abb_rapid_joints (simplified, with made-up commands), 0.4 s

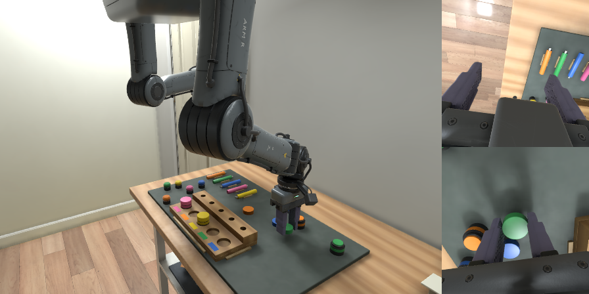R joints -17 8 -21 88 -3 -70 -65, 271 -157 44, 0 0 -100, -100 0 0, 35. L joints -6 -2 25 106 4 -100 -29, 358 403 220, 0 0 -100, 0 -100 0, 94. Torso joints 757. Base. Camera -260 -663 527, 50 80 -32, 85 -53 -1
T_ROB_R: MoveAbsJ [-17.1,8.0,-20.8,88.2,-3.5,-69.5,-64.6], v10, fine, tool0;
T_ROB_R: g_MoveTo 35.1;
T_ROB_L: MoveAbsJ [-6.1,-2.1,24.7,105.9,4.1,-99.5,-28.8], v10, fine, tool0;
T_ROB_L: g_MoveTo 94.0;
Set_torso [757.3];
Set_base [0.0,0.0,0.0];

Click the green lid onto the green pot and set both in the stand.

T_ROB_R: MoveAbsJ [-16.2,5.7,-5.0,91.3,-14.9,-74.2,-69.2], v300, fine, tool0;
T_ROB_R: g_MoveTo 0.2;
Set_base [0.0,0.1,0.0];
